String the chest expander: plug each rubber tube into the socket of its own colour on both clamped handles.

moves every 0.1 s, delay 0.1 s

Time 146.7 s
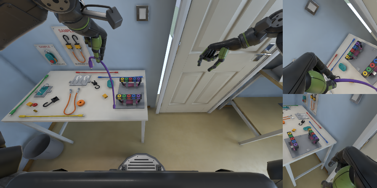C550 R573562351472594481443500582023t515521624i515574626m506543574r490540566l478539559e620548275 L457544336475597505482500402000t513465626i517449626m506456568r490458560l479459555e394522294 E500550

hold
hold
hold
hold
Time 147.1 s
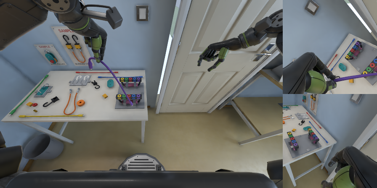C550 R573562351472594481443500582023t515521624i515574626m506543574r490540566l478539559e620548275 L457544336475597505482500402000t513465626i517449626m506456568r490458560l479459555e394522294 E500550

hold
hold
hold
hold
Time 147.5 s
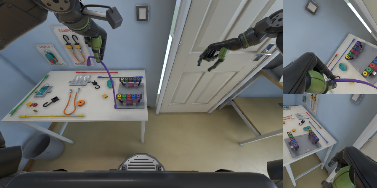C550 R573562351472594481443500582023t515521624i515574626m506543574r490540566l478539559e620548275 L457544336475597505482500402000t513465626i517449626m506456568r490458560l479459555e394522294 E500550

hold
hold
hold
hold
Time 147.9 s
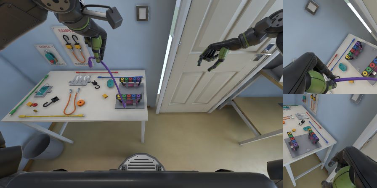C550 R573562351472594481443500582023t515521624i515574626m506543574r490540566l478539559e620548275 L457544336475597505482500402000t513465626i517449626m506456568r490458560l479459555e394522294 E500550

hold
hold
hold
hold
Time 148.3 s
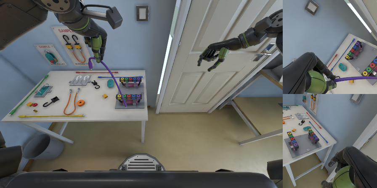C550 R573562351472594481443500582023t515521624i515574626m506543574r490540566l478539559e620548275 L457544336475597505482500402000t513465626i517449626m506456568r490458560l479459555e394522294 E500550

hold
hold
hold
hold
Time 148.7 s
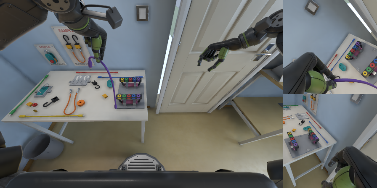C550 R573562351472594481443500582023t515521624i515574626m506543574r490540566l478539559e620548275 L457544336475597505482500402000t513465626i517449626m506456568r490458560l479459555e394522294 E500550

hold
hold
hold
hold
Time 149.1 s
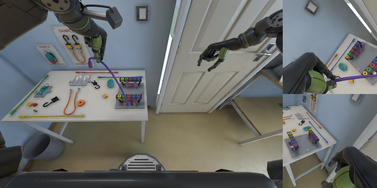C550 R573562351472594481443500582023t515521624i515574626m506543574r490540566l478539559e620548275 L457544336475597505482500402000t513465626i517449626m506456568r490458560l479459555e394522294 E500550

hold
hold
hold
hold
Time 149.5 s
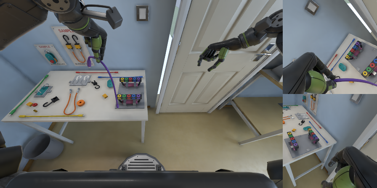C550 R573562351472594481443500582023t515521624i515574626m506543574r490540566l478539559e620548275 L457544336475597505482500402000t513465626i517449626m506456568r490458560l479459555e394522294 E500550

hold
hold
hold
hold
